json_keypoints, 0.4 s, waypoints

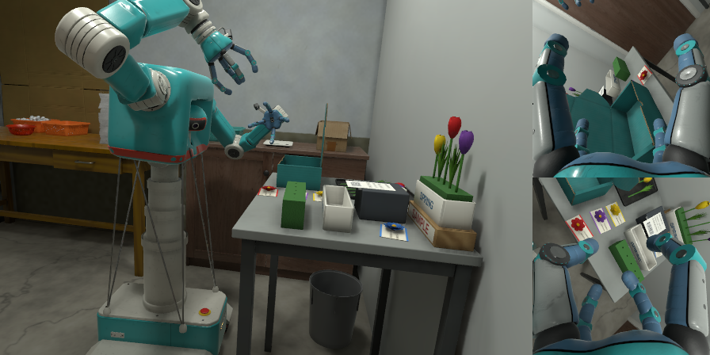R 312 -304 1101, 66 18 -73, 30 -95 4, 37, tips 0 -40 123, 44 0 125, 0 10 121, -44 0 125. L 369 90 971, -13 -99 -11, -97 15 -21, 126, tips 0 73 123, 73 0 123, 0 -73 123, -73 0 123. Base. Camera 444 -1220 1043, -5 98 -21, 100 7 6
{"right": {"points": [233.7, -325.1, 1189.5, 303.7, -276.7, 1100.2, 321.0, -330.8, 1102.6], "thumb": [0.0, -40.1, 123.2], "index": [43.7, 0.0, 125.0], "middle": [0.0, 10.1, 121.1], "ring": [-43.7, 0.0, 125.0]}, "left": {"points": [384.6, 207.9, 984.4, 298.8, 100.5, 955.6, 440.0, 78.8, 986.5], "thumb": [0.0, 72.7, 123.1], "index": [72.8, 0.0, 123.1], "middle": [0.0, -72.8, 123.1], "ring": [-72.8, 0.0, 123.1]}, "base": [0.0, 0.0, 0.000]}

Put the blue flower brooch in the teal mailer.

{"right": {"points": [233.1, -325.8, 1191.3, 305.9, -286.1, 1102.4, 317.7, -322.9, 1104.0], "thumb": [0.0, -39.6, 123.7], "index": [40.5, 0.0, 123.2], "middle": [0.0, -9.4, 108.0], "ring": [-40.5, 0.0, 123.2]}, "left": {"points": [384.5, 207.9, 984.3, 298.8, 100.5, 955.5, 439.9, 78.8, 986.5]}, "base": [0.1, 0.0, 0.000]}
